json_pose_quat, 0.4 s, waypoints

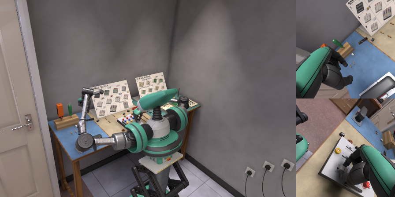R 432 -131 48, 3 1 -100, -3 100 1, 4, tips 16 33 125, 16 58 126, 6 45 63, -10 43 56, -22 42 51. L 472 330 292, 0 0 -100, -99 17 0, 15, tips 15 -26 124, 15 -68 125, 6 -44 74, -9 -40 66, -21 -39 60. Base. Camera -739 862 1065, 65 -61 -45, -65 -76 8
{"right": {"position": [0.432, -0.131, 0.048], "rotation": [0.013, -0.015, 1.000, 0.007], "gripper": 0.004, "thumb": [0.016, 0.033, 0.125], "index": [0.016, 0.058, 0.126], "middle": [0.006, 0.045, 0.063], "ring": [-0.010, 0.043, 0.056], "little": [-0.022, 0.042, 0.051]}, "left": {"position": [0.472, 0.330, 0.292], "rotation": [0.000, -0.644, 0.765, 0.001], "gripper": 0.015, "thumb": [0.015, -0.026, 0.124], "index": [0.015, -0.068, 0.125], "middle": [0.006, -0.044, 0.074], "ring": [-0.009, -0.040, 0.066], "little": [-0.021, -0.039, 0.060]}, "base": [0.000, 0.000, 0.000]}

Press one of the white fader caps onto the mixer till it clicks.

{"right": {"gripper": 0.011, "thumb": [0.015, 0.027, 0.124], "index": [0.015, 0.064, 0.126], "middle": [0.006, 0.044, 0.065], "ring": [-0.010, 0.042, 0.058], "little": [-0.021, 0.041, 0.052]}, "left": {"rotation": [0.000, -0.644, 0.765, 0.002], "gripper": 0.014, "thumb": [0.015, -0.025, 0.124]}}
